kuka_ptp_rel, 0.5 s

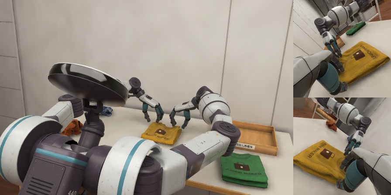R joints 124 24 -74 51 116 -74 -65, 968 -73 859, 6 13 -99, 4 99 14, 38, tips 21 29 153, 30 87 154, 6 88 155. L joints 127 26 -82 50 124 -72 -68, 973 97 858, 7 -13 -99, -7 99 -14, 38, tips 21 -29 153, 30 -87 154, 6 -88 154. Torso joints 232. Base. Camera -482 -473 1487, 88 37 -30, 40 -92 3

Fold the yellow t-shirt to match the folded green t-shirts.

R: PTP_REL {A1 -1.41, A2 0.15, A3 0.33, A4 0.38, A5 -0.63, A6 0.81, A7 -0.55}
R: GRIP(38.5)
L: PTP_REL {A1 -1.38, A2 0.12, A3 0.42, A4 0.31, A5 -0.66, A6 0.79, A7 -0.53}
L: GRIP(38.1)
